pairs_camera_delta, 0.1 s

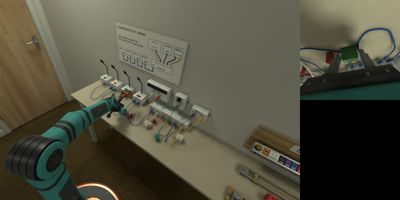R -207 98 1175, 29 33 90, -81 -41 41, 59. Base. Camera 880, 5 -76 -65

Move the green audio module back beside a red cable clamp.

position x=+0 y=-3 z=-4 rotation rx=-0.1 ry=+0.1 rz=+0.0 | base forward=+0 left=+0 turn_left=+0.0
